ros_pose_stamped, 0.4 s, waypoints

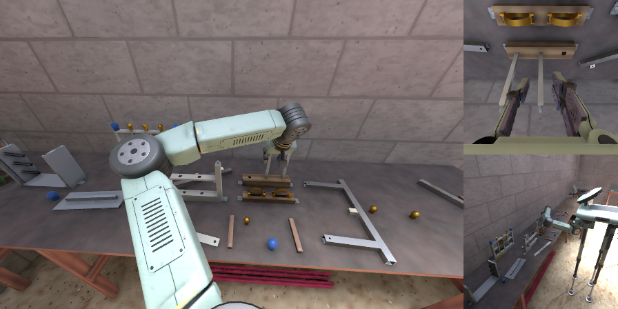R 759 -121 196, 53 1 -85, -1 100 0, 42. Base. Head 4 35. Camera 244 6 557, 82 6 -57, 7 -100 0
pose: {position: {x: 0.7586, y: -0.1208, z: 0.1959}, orientation: {x: -0.006, y: 0.961, z: 0.003, w: 0.277}}
gripper: {position: 0.0424}
base: {forward: 0.0000, left: 0.0000, turn_left: 0.000}
head: {pan: 0.072, tilt: 0.602}

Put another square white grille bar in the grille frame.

pose: {position: {x: 0.7635, y: -0.1212, z: 0.1914}, orientation: {x: -0.005, y: 0.960, z: 0.001, w: 0.279}}
base: {forward: 0.0000, left: -0.0002, turn_left: 0.000}
